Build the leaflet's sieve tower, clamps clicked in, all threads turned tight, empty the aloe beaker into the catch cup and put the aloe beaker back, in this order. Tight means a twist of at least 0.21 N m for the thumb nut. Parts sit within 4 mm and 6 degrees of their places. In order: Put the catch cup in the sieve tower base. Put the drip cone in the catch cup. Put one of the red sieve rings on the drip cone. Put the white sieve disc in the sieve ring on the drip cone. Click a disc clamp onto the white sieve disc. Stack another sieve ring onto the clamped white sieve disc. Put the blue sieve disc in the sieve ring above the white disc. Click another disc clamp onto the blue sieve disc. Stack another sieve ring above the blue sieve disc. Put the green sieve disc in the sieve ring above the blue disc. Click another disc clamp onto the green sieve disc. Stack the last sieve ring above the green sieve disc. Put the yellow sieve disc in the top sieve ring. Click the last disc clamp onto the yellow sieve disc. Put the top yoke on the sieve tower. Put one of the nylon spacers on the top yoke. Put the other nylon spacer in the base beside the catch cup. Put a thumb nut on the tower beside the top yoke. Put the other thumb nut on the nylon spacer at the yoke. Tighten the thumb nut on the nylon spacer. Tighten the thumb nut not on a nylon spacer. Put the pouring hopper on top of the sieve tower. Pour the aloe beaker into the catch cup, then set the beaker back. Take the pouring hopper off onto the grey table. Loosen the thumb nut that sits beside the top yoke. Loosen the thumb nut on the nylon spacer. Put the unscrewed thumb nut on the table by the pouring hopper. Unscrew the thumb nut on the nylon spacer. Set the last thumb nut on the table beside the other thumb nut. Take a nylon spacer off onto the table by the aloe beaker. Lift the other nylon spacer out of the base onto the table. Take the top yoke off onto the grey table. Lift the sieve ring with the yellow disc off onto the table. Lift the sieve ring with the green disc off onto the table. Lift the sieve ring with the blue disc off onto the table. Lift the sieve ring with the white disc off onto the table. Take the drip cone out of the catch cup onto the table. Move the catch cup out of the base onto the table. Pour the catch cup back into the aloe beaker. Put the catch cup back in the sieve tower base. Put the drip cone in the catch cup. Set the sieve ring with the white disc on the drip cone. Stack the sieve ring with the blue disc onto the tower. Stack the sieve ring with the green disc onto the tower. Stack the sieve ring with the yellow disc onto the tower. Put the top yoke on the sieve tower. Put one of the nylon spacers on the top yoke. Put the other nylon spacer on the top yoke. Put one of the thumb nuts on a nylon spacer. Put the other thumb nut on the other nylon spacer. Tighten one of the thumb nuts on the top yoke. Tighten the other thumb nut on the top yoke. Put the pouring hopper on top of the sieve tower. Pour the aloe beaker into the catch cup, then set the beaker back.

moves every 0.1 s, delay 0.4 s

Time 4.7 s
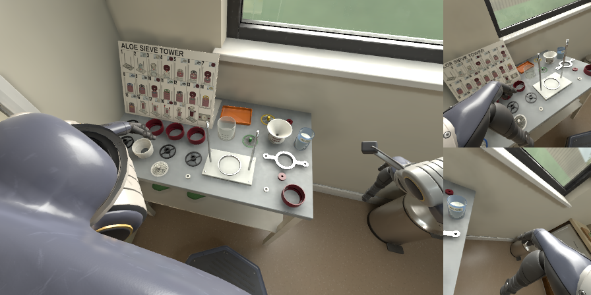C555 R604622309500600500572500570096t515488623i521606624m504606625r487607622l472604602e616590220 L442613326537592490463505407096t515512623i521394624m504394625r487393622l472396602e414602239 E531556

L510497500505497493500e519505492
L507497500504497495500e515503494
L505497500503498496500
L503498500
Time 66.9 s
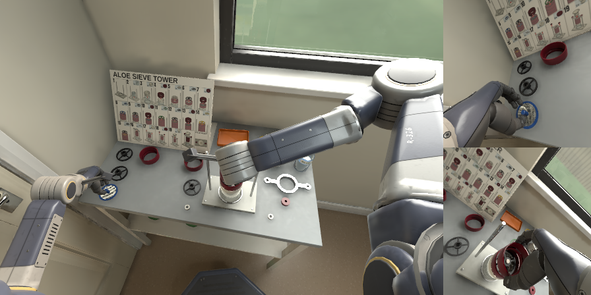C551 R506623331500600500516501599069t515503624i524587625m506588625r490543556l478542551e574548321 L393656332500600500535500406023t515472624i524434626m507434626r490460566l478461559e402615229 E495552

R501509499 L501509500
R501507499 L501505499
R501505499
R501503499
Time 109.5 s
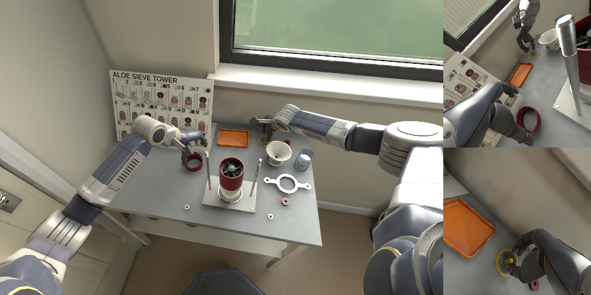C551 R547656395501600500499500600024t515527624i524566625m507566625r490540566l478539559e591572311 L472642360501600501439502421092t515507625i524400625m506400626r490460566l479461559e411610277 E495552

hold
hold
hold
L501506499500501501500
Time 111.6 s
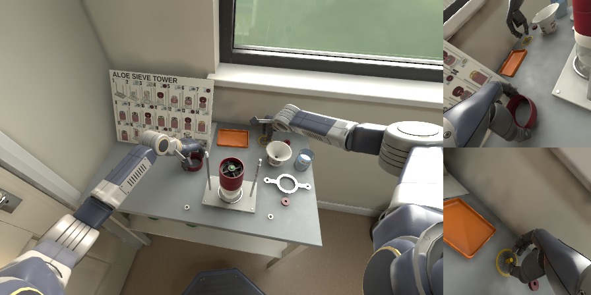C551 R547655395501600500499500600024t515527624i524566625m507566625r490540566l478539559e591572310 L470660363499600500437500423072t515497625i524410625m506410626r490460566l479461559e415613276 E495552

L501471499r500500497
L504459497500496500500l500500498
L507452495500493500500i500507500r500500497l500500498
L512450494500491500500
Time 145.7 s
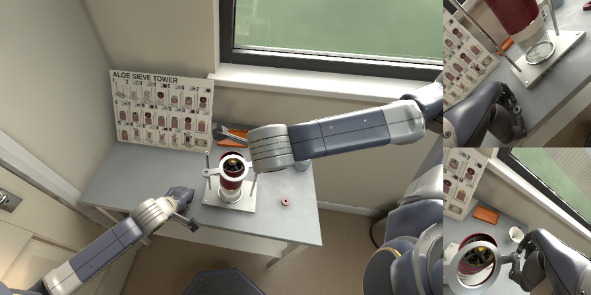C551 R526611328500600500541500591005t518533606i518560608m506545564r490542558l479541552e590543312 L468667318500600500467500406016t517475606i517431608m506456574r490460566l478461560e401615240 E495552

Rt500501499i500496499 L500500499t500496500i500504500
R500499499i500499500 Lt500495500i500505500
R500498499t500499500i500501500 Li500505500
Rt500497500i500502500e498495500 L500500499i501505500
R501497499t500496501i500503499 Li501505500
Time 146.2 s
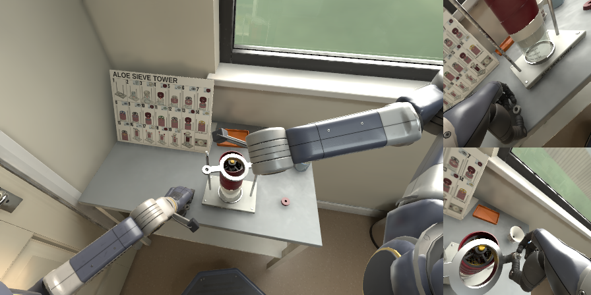C551 R526612328500600500541500591005t518533606i518560608m506545564r490542558l479541552e590544313 L467668318500600500467500406016t517475606i517431608m506456574r490460566l478461560e401615240 E495552

R500494499t500495501i500504500 Lt500499500i501505500
R500486499t499494501i499508500m500499504r500500503l500499503 Lt500497500i500505500
R500480499t499496500i499507500m500499507r500500504l500499504 Lt500500499i500501499
R500481499i499504500m500499507r500499503l500499503 Lt500498499i500503498m500500497r500499498l501499498
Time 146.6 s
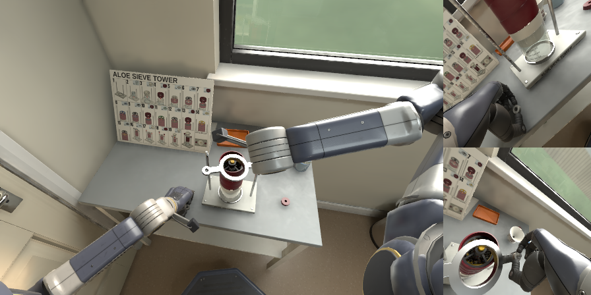C551 R526612328500600500541500591007t518531606i518562608m506545564r490542558l479541552e590543313 L467668318500600500467500406008t517470606i518437608m506456574r490460566l478461560e400615240 E495552

R500486498m500500506r500500502 Lt501497498r500500497
Rr499500502l500500502 L500495500t501496499i501504499m500500497l501500497
R500498499 L500492500i501505498m500500497r500500497l500500497
Rm500500501r500500502 L500494499m500500497r500500497
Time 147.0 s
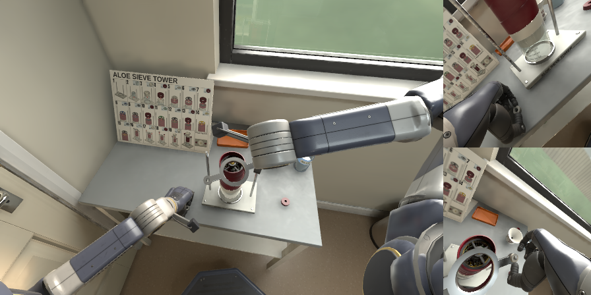C551 R526606328500600501541500591016t517525607i517569608m506544568r490541560l479540554e591540312 L467668318500600501467500406006t517469607i518440608m506456574r490460566l478461560e401615240 E495552

Rr500500502l500500502 Lm500500497l500500498
Rr500500502 Lm500500497r500500497l501499498
L500499499
Rr500499501 Lm500500497r500499498l500499498
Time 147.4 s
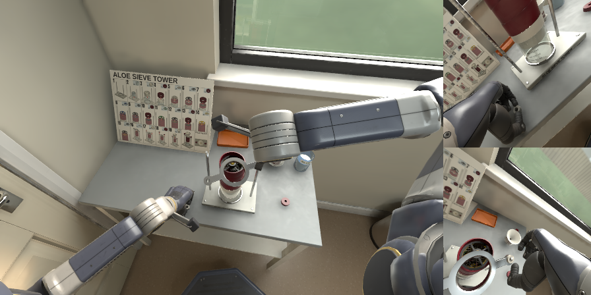C551 R526603328500600500541500591017t517524607i517570608m506544573r490541563l478540557e591539311 L467666318500600500467500406005t518468606i518440608m506456571r490460562l479461557e400615240 E495552

Rt501498504i500503506m500500505
Rt501489513i501514515m499504522
Rt500475517i503527516m498526543l501499500 Lt499498499m500499499r500499499l500499499
Rt498468512i503528510m499552545
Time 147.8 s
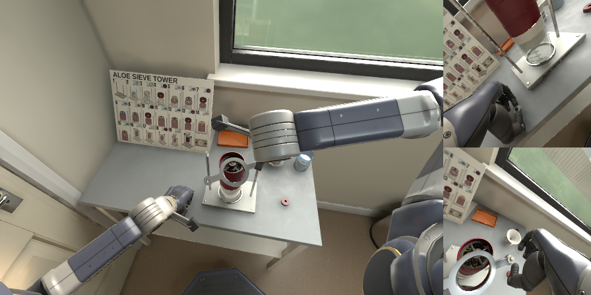C551 R526603328500600500541500591017t517524607i517570608m506544574r490541565l478540559e591539311 L467666318500600500467500406005t518468606i518440608m506456567r490460559l479460554e400615240 E495552

Rt499475504i506520502m499556528l501499501
Rt498487499m502537508
Rt499495499i504504499m502518500
Ri501502500
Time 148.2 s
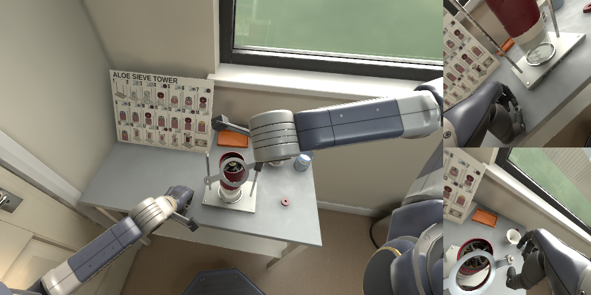C551 R526603328500600500541500591037t518514619i517585622m505547597r490540566l478540559e591539311 L467666318500600500467500406005t518468606i518440608m506456565r490459558l478459553e400615240 E495552

hold
hold
R508501500500499499500t500509501i500496501m500496500 L501492501
R517503502500498499500t500516501i500489501m500488500 L501482504500501500500
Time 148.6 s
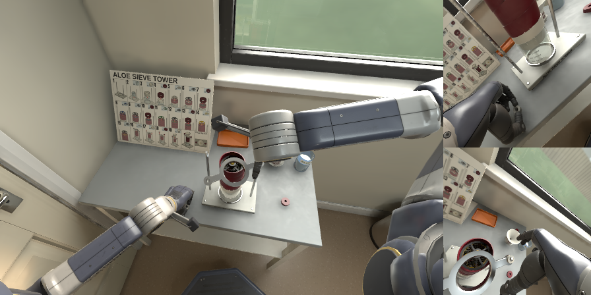C551 R526603328500600500541500591096t515489623i523605624m506602625r490540566l479539560e591539311 L467666318500600500467500406005t518468607i518440608m506455564r490459557l478458552e400615240 E495552

R529506504500496500500t500515501i500489500m500488500 L502469507
R540509506500494501500t500513500m500488500e548512457 L503458509500502500500
R545510510500492500500t500513500i500492499m500488500e550519448 L504452510
R546511515501492500500t500513500i500488500m500488500e540515445 L504450512500502501500
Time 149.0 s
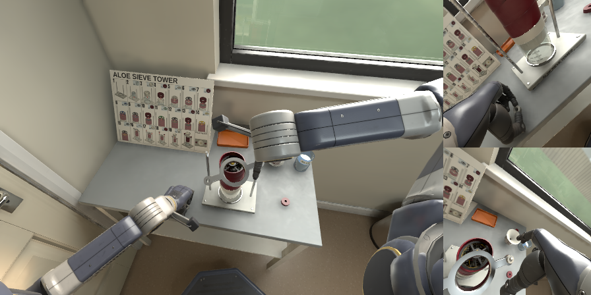C551 R527603328500600500540500591096t515490623i523604625m506605625r490540566l479539560e593539310 L468665318500600501467501406005t518468607i518440608m506455564r490459557l478458552e401615240 E495552

R543513523501492500500t500507500i500487500m500488500e531508449 L504449512500502500500
R539513530500492500500t500504500i500489500m500495500e520507461 L504449512500502500500
R534514536500492500500i500495500m500495500e510508477 L506449512500502500500
R531515539501492500500i501500500m500499500e505507488 L510449512500502500500
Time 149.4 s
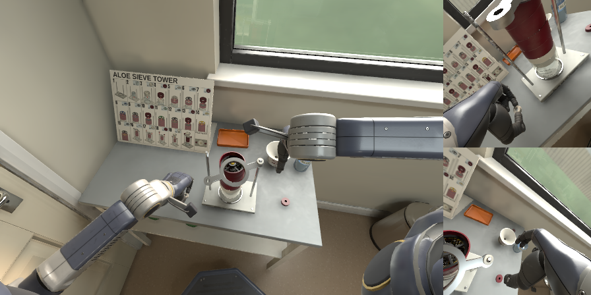C551 R542607332500600500532500595067t515508624i523591625m506590625r490540566l479539560e610544294 L468648322500600500465500406005t518468607i518440608m506455564r490459557l478458552e401615247 E495552

R527519540501492500500t500506499i500498499m500496499r500500498l500500498 L516450511500502500500
R522523540501492500500t500501500i500499500m500499500r500500501l500500499 L522454510500502500500e511467550
R516529540500492500500t500504500i500496500m500497500r500500499 L526465508e515472541
R510533539500492499500t500498500i500500501m500500501r500500501l500500501 L526478507500501499500e518480531
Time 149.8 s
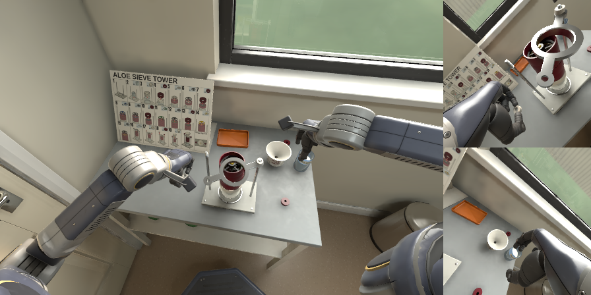C551 R560613345500600500521500598047t515516624i523577625m506579625r490540566l479539560e620547277 L471626328500600500462500408005t518468607i518440608m506455564r490459557l478458552e401610266 E495552

R505536536501492499500 L522491505
R501538535501494500500 L516499504
R497540533501496500500 L508501501
R495541532e478526529
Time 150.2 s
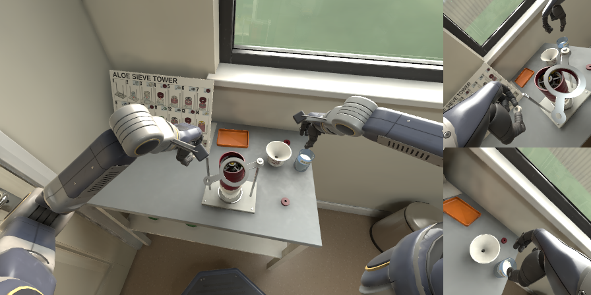C551 R570623362500600499509501600042t515519624i523576625m506577625r490540565l479539559e619553279 L479607333499600500460500409005t518468607i518440608m506455564r490459557l478458552e406597288 E495552

R495540531500500500500e475524529
R495536529e474524526
R495528521e478519519
R496517513
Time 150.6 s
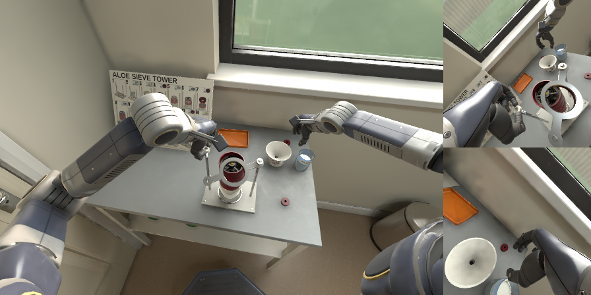C551 R572640378500600500499500600043t515518624i524576626m506576626r490540566l479539559e613564289 L487605334500600499459499409005t518468607i518440608m506455564r490459557l478458552e411594294 E495552

R496508506
hold
R498499499
hold
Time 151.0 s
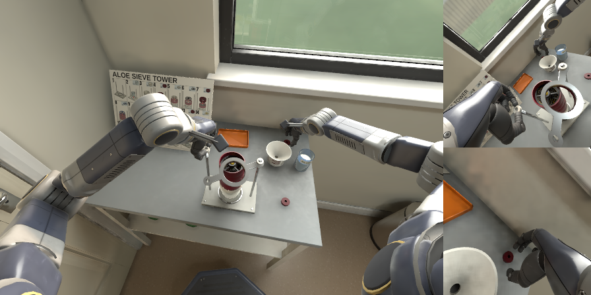C551 R571656390500600499499501600044t515518624i524576626m506576626r490540566l479539559e604573299 L487605334500600500459500409005t518468607i518440608m506455564r490459557l478458552e411594293 E495552

hold
hold
hold
R498498499
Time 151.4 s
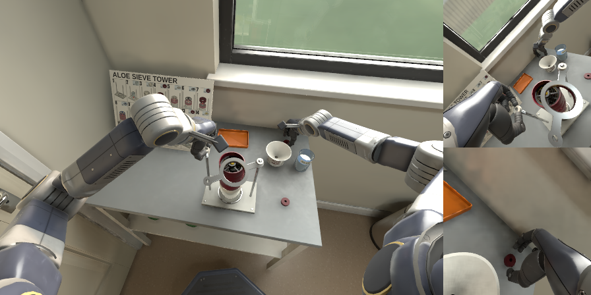C551 R571658392500600500499500600044t515518624i524576626m506576626r490540566l479539559e602575300 L487605334500600500459500409005t518468607i518440608m506455564r490459557l478458552e411594294 E495552

R497498499 L498500499
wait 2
Lt498498498r499499500
R500500498 L500500499
R500504498 L500506498
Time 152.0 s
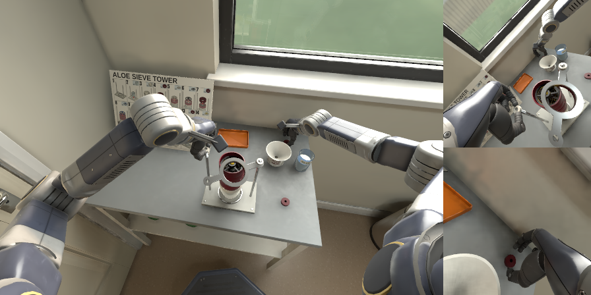C551 R570658392500600500499500600044t515518624i524576626m506576626r490540566l479539559e602575301 L487605335500600500459500409005t518468607i518440608m506455564r490459557l478458552e411594293 E495552

R499509498 L499513498
R499510498 L499513499
R500508498501500500500 L499510499
R499505499 L499508499
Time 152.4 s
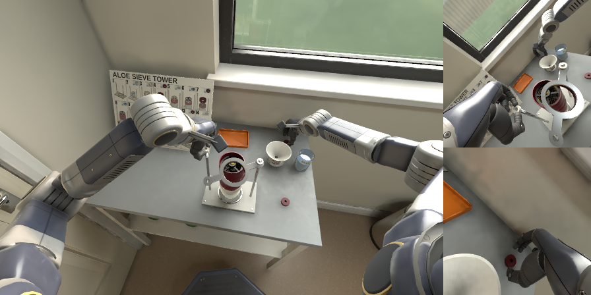C551 R570658392500600500499500600044t515518624i524576626m506576626r490540566l479539559e602575301 L487605335500600500459500409005t517468606i518440608m506455564r490458557l478458552e411594293 E495552

R500501499 L499506499
hold
L499501499
hold
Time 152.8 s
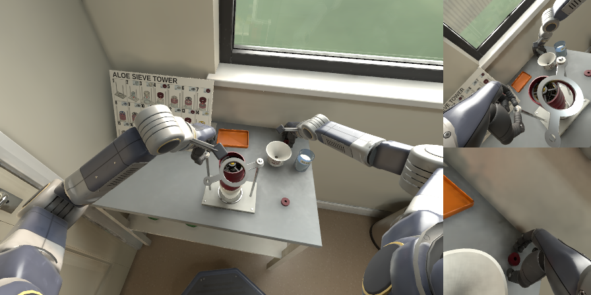C551 R570663392500600500499500600044t515518624i524576626m506576626r490540566l479539559e601577300 L487611334500600500459500409005t516468606i518440608m506455564r490458557l478458552e411598290 E495552

R499499499
Rt500504501i500495500m500495500 Lt501499499i501504498
Rt500512501i500487500m500487500 Lt500499500i500501500
R499500499t500511500m500487499 L499498499t500501500i500499500
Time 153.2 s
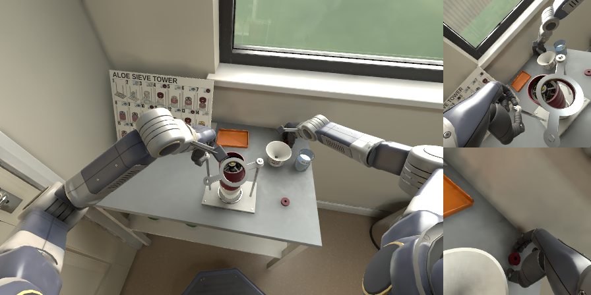C551 R570663392500600500499500600044t515518624i524576626m506576626r490540566l479539559e600578300 L487612334500600500459500409005t516468606i518440608m506455564r490458557l478458552e410599289 E495552

Rt500507499i500493499m500494499 Lt499502500i499498500
Rt500501499i500498499 L500498499t499504500i499497499
Rt500506499i500497499m500497499 L500496499t499505500i499496500
Rt501511498i499495499m500495499r500500497l501500498 L499493498t500506500i499492499m500501504r500502503l500501502
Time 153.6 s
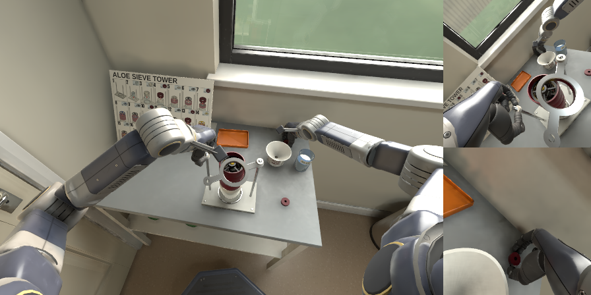C551 R570663392500600500499500600029t515524625i524568626m506569626r490540566l479539559e600578300 L487612334500600500459500409005t517468606i518439609m506455564r490458557l478458552e410599289 E495552

Rt501513497i499494499m500494498 L499484498m500501507r501503504l501503503
Rr500500497l501501497 L499475500t501502500i500496499m500501507r500501507l500501503e501483514
R500497499t501512497m499493498r500500497l501500497 L497472505m500500505r500500505
R499493498i499493498r500500497 L494474512m500500503l500500502
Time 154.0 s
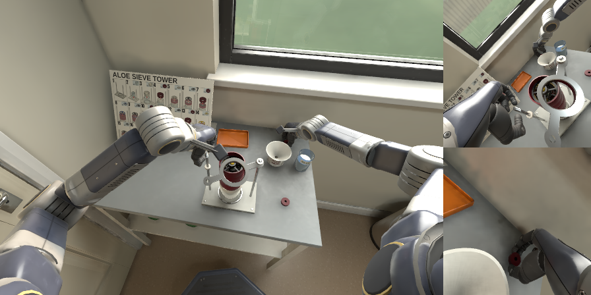C551 R570663392500600500499500600024t515526624i524565625m506566625r490540566l479539559e600578300 L487611335500600500459500409012t516472606i517435608m506455565r490458558l478458552e411598290 E495552

R497481498r500500497l500500498e504488501 L488479524m500500502r500500502
R494469496500499500500e507481501 L482483535
R486460492i499494498r500501497l500500498e509477499 L477486541m500500501l500500502
R478455488500499500500e508475499 L476488542501500500500
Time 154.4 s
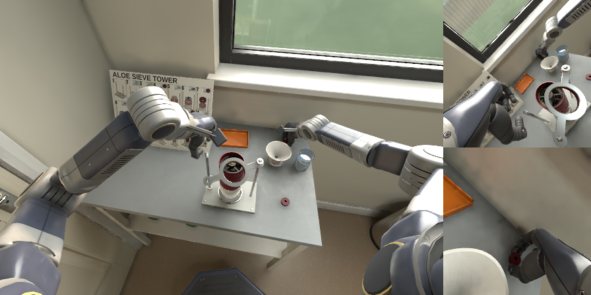C551 R570662392500600500499500600023t515527624i524564626m506566626r490540562l479539556e600578300 L486601336500600500459500409017t517475606i517430607m506457572r490460564l478460555e411592295 E495552

R472454486l500501498e506476499 L476491540
R470457483500499500500e503478501 L477493536l501500501
R467461480499498500500t500512497r500501498l500501499e502478501 L482495526l501500501
R466463477e499479503 L489497515
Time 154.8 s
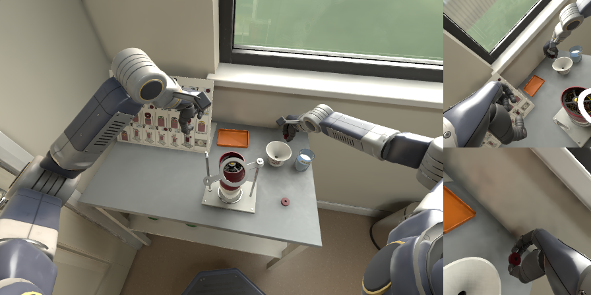C551 R566648390500600501498499600023t515527624i524564625m506565626r490540559l479539554e604570299 L478594352500600499459499409017t517476606i517430607m506457574r490460566l478461558e409586297 E495552

R466465473e499480503 L495499506
R466468471500499500500r499501499l500501499e498481503 L498500501
R465470469500498500500e495483505
R465470469e494483506
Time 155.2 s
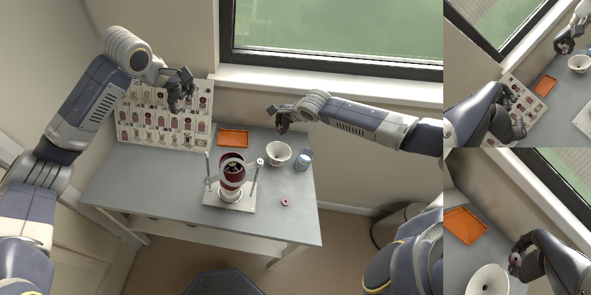C551 R553631382500600501496499600023t515527624i523564625m506565626r490541557l478540552e606560299 L470591366500600500459500409017t517476606i517430607m506457574r490460566l479461559e408582299 E495552

R465473467499499500500e490484509
R465473466499498500500e488484510
R465475466e487485511
R464476466e483486514
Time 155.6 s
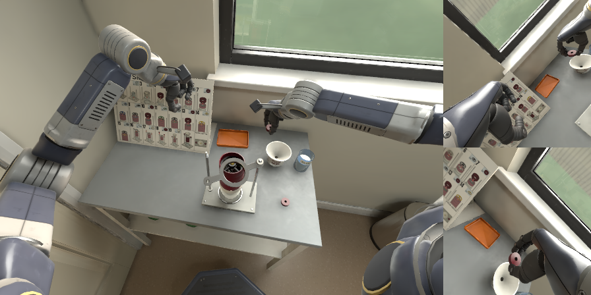C551 R538617369500600501495499600023t515527624i523564625m506565626r490542556l478541551e606552300 L469591367500600500459500409017t517476606i517430607m506457574r490460566l479461559e408581299 E495552

R462478467500499500500e478485517
R460480468500498500500e473486519
R457485469e465491523
R455490472499499500500e459493524
